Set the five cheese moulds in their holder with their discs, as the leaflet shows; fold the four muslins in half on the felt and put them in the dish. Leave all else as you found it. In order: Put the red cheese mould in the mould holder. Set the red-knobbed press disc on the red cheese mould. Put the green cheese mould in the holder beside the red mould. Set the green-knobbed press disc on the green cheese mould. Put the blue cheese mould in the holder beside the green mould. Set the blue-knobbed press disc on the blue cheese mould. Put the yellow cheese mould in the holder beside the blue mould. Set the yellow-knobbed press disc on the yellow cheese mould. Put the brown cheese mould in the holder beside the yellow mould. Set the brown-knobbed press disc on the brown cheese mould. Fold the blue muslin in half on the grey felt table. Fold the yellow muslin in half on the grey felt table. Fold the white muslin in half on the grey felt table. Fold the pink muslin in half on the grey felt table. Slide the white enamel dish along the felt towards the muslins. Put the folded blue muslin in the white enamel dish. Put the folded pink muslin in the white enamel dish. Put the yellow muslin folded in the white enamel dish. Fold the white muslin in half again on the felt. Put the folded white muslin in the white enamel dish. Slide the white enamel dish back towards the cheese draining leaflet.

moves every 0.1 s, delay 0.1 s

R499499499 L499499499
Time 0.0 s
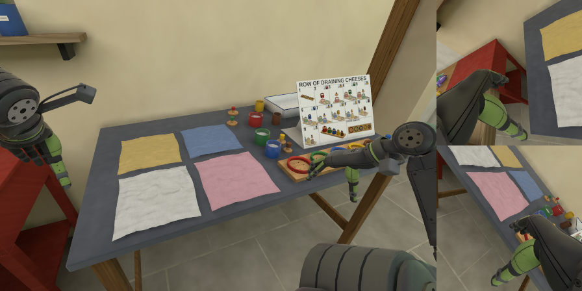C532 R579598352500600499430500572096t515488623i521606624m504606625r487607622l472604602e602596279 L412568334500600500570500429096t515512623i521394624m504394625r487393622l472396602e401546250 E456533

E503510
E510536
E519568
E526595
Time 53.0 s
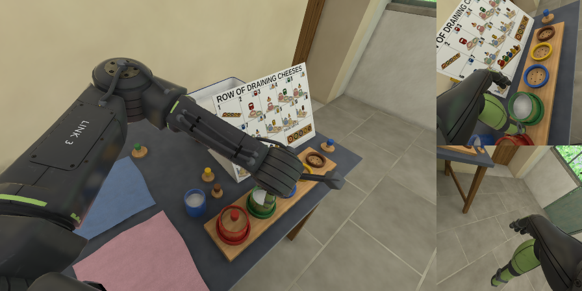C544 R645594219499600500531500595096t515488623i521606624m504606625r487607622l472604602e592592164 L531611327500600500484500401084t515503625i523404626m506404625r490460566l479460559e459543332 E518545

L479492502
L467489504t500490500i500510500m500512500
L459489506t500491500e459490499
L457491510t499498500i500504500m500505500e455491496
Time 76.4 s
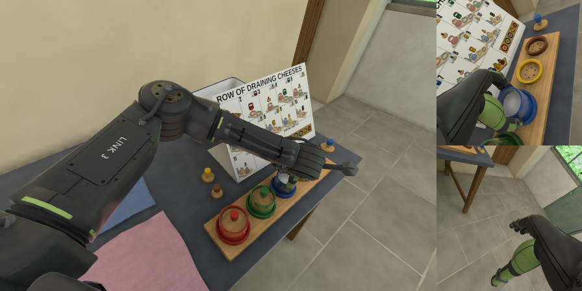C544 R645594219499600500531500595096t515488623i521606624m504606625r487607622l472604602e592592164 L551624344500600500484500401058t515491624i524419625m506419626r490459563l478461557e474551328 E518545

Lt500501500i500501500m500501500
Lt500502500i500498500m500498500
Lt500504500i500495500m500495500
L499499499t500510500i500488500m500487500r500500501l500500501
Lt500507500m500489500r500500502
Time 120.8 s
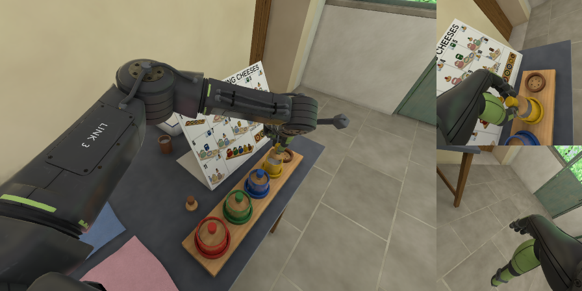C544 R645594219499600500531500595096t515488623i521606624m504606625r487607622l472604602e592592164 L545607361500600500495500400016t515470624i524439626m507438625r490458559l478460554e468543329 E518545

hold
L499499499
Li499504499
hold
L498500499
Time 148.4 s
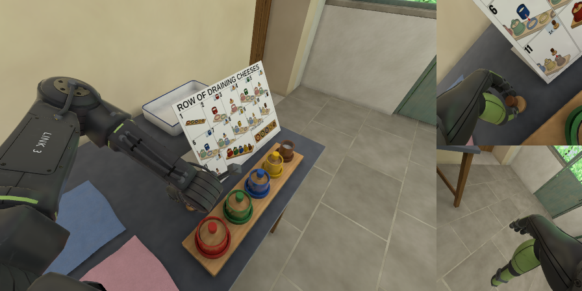C544 R645594219499600500531500595096t515488623i521606624m504606625r487607622l472604602e593592164 L479631329500600500560500420018t515470624i524437626m506437626r490460566l478461559e430551330 E518545

Lt501489497i499505498m500505498l501499497
Lt501491497r500500497
Li499506499m499505498r500500497l501500498
Ll500500498
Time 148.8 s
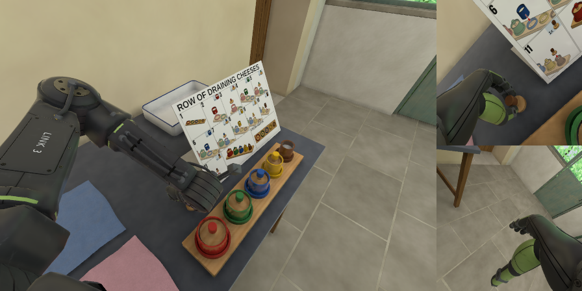C544 R645594219499600500531500595096t515488623i521606624m504606625r487607622l472604602e593592164 L479631329500600500560500420015t515468624i524437625m507438625r491460563l479460557e430551330 E518545

Lr500500497l500500498
hold
L499494501m500503499r499500497l500499498
L499484501
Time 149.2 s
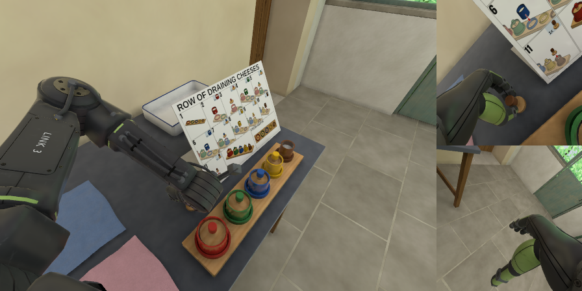C544 R645594219499600500531500595096t515488623i521606624m504606625r487607622l472604602e593592164 L479631329500600500560500420015t515468623i524437625m506439624r491460560l479460554e430551330 E518545

L499473500
L499464500r500499498l500499498
L505458502500502500500e496473497
L514457504500504500500e505471498
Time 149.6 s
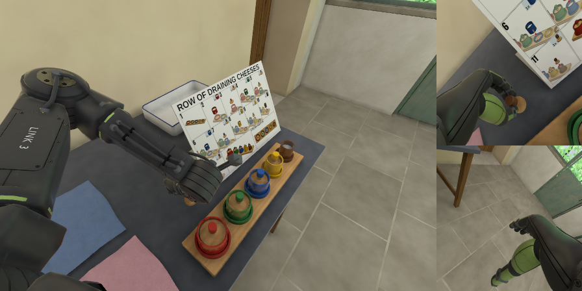C544 R645594219499600500531500595096t515488623i521606624m504606625r487607622l472604602e593592164 L479621329500600500560500420015t515468623i524437625m506439625r490460558l478459552e428545329 E518545

L524462507500505500500t500492498r500498499e513475500
L530470511500506500500e521475500
L533478514500508500500e526474499
L535485516500510500500e525482500
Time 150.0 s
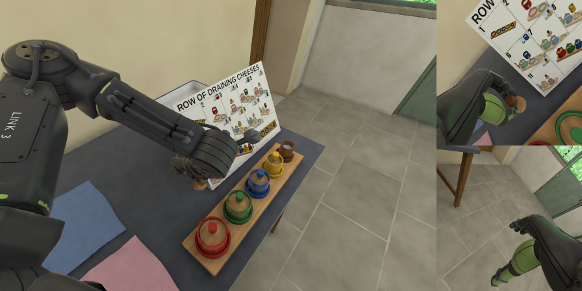C544 R645594219499600500531500595096t515488623i521606624m504606625r487607622l472604602e593592164 L488605332500600500554500416015t515468623i524437625m506439625r490458556l478459551e433533329 E518545

L536491518500511500500e523492501
L537493521500512500500e523496501
L538494523500512499500
L540494524500513499500
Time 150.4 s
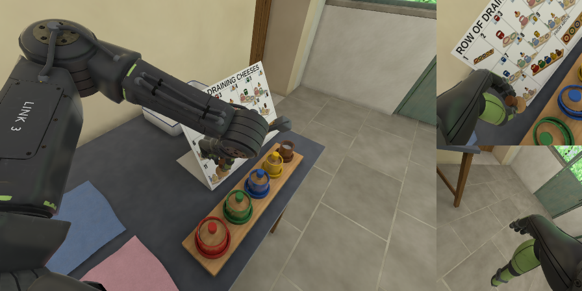C544 R645594219499600500531500595096t515488623i521606624m504606625r487607622l472604602e593592164 L504600340499600500540500408015t514468623i524438625m506439625r490458556l478459551e443528329 E518545

L540496525500513499500
L539498525501512499500
L538499525501511499500
L538500526500511500500
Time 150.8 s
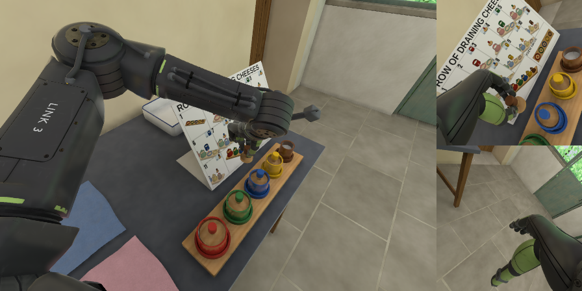C544 R645594219499600500531500595096t515488623i521606624m504606625r487607622l472604602e592592164 L522599350500600500523500403015t514468623i524438625m506439625r490458556l478459551e453530330 E518545

L536501527500511500500
L536502527501511499500
L536503527501511499500
L535504527500511499500
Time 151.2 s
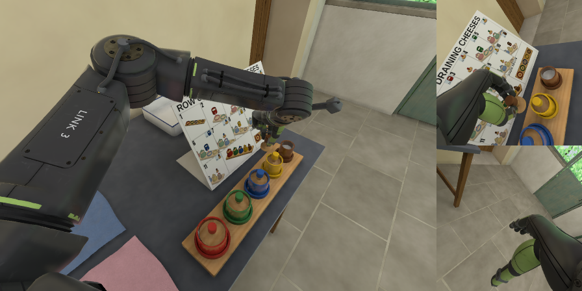C544 R645594219499600500531500595096t515488623i521606624m504606625r487607622l472604602e592592164 L538599362499600500506500400015t514468623i524438625m506439625r490458556l478459551e465534329 E518545

L533507526500510499500
L532512524501509499500
L527515519501507499500
L520516514501504499500e523525491
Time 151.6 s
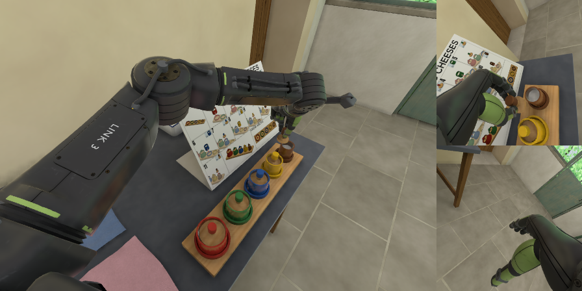C544 R645594219499600500531500595096t515488623i521606624m504606625r487607622l472604602e592592164 L553602373499600499491499400015t514468623i524438625m506439625r490458556l478459551e478542326 E518545

L511512508501502499500e514521494
L503507503
hold
hold
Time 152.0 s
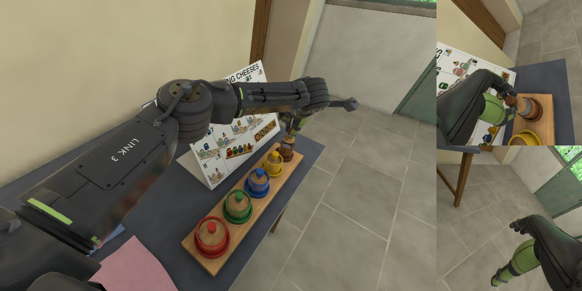C544 R645593219499600500531500595096t515488623i521606624m504606625r487607622l472604602e592591164 L559607377500600500487500401015t514468623i524438625m506439625r490458556l478459551e484549324 E518545

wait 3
L499499499
hold
hold
L499500499
L499503499e500506500
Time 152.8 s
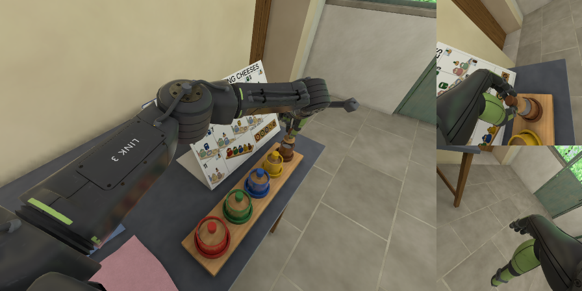C544 R645593219499600500531500595096t515488623i521606624m504606625r487607622l472604602e593591164 L559607377500600500487500401015t514468623i524438625m506439625r490458556l478459551e484549324 E518545

L499505499e501509499
L498507500t502492498i499506498e500510499
Re500500500 L498508499e501510499
L499508500e500509498
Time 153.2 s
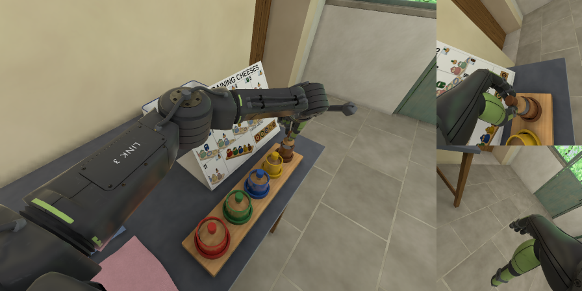C544 R645595219499600500531500595096t515488623i521606624m504606625r487607622l472604602e592592164 L559611377500600500487500401015t514468623i524438625m506439625r490458556l478459551e484553324 E518545

L499509499e501510498
L499505499e502508499
L498508499
L499507500
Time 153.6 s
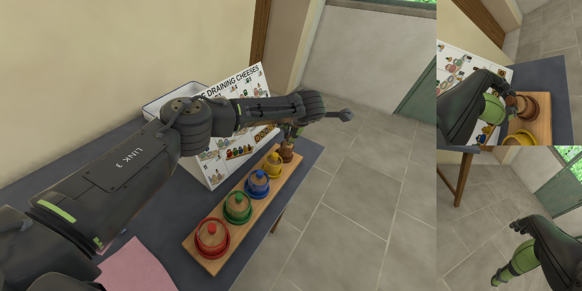C544 R645594219499600500531500595096t515488623i521606624m504606625r487607622l472604602e592592164 L559614377500600500487500401015t515468624i524438625m506439625r490458556l478459551e484557324 E518545

L499505500
L499505499
hold
hold
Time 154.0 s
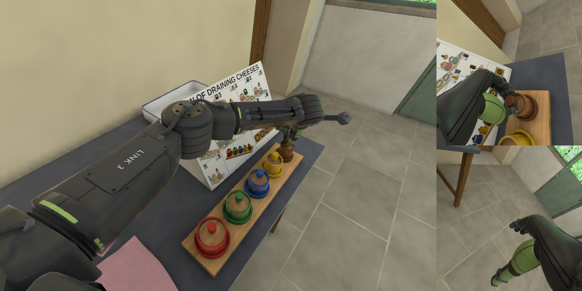C544 R645594219499600500531500595096t515488623i521606624m504606625r487607622l472604602e592592164 L559617377500600500487500401015t515468624i524438625m506439625r490458556l478459551e484559323 E518545

hold
Lt500496499i499503499m500501500
Lt499500500i500501500m500501500
Lt500502500i500498500m500498500
Lt500504500i500496500m500496500
Lt501511500i500489500m500487500r500501502l500501501
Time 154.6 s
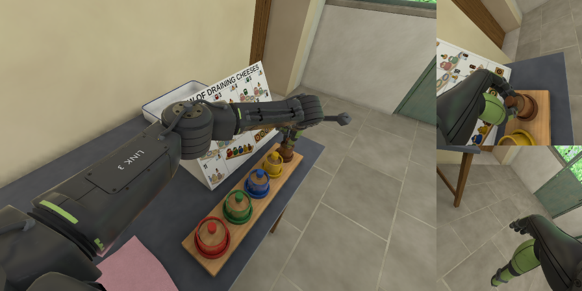C544 R645594219499600500531500595096t515488623i521606624m504606625r487607622l472604602e592592164 L559617377500600500487500401017t514470624i524437625m506439625r490458556l478459551e484559323 E518545

Lt501520500i500479500m500478500r500503503l501503503
Li500483500r500502506l501502505
Lr500501504
Lt500504500m501497500r500500503
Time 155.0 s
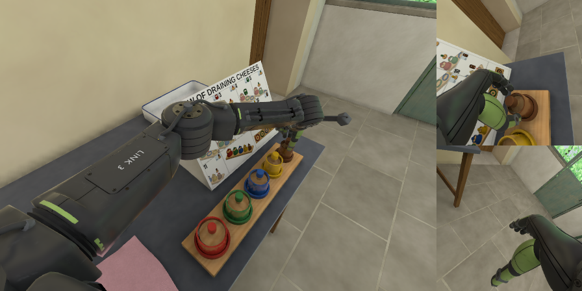C544 R645594219499600500531500595096t515488623i521606624m504606625r487607622l472604602e592592164 L559617377500600500487500401053t515487624i524419625m506419625r490460559l479461554e484559323 E518545

Lr500500502l500500502
Lr500500502
Lr500500502l500500502
Lr500500502
Lr500500502l500500502
L499495500r500500502
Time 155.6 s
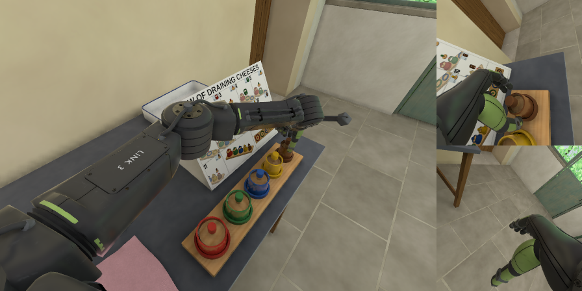C544 R645594219499600500531500595096t515488623i521606624m504606625r487607622l472604602e592592164 L559617377500600500487500401060t515491624i523416625m507416625r490460564l478461558e484559323 E518545

L499488500
L498479500
L498471499
L499465499
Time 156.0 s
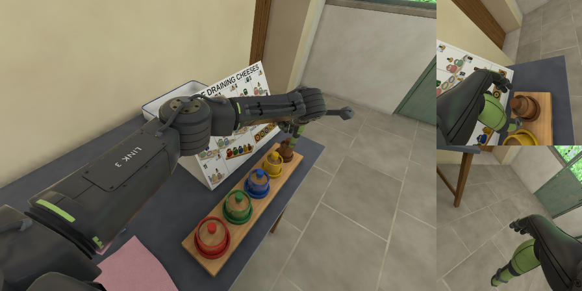C544 R645594219499600500531500595096t515488623i521606624m504606625r487607622l472604602e592592164 L559611377500600500487500401060t515491624i523416625m507416625r490460566l478461560e484556324 E518545

L499464499
L498468500
L498476500
L499485500
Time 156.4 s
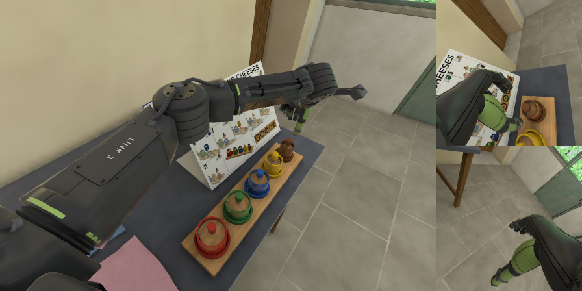C544 R645594219499600500531500595096t515488623i521606624m504606625r487607622l472604602e592592164 L559597377500600500487500401060t515491624i523416625m507416625r490460566l478461560e483550324 E518545

L499492500
hold
hold
hold
L492501491500499500500e491496504
